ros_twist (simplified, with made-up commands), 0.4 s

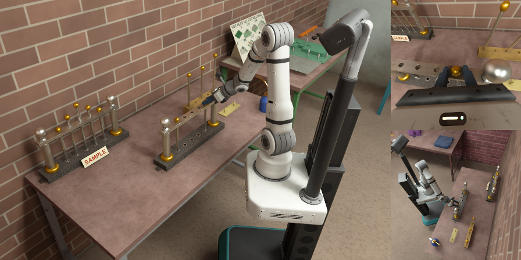R 372 -364 1007, 72 -28 -64, -37 -93 -1, 35. Base. Camera 307 1081 1864, 7 -81 -58, -100 -9 1

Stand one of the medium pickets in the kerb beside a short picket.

twist: {linear: {x: 0.039, y: -0.079, z: 0.102}, angular: {x: 0.00, y: 0.00, z: -0.04}}
gripper: {position: 0.037}
cmd_vel: {linear: {x: 0.000, y: 0.000}, angular: {z: 0.000}}
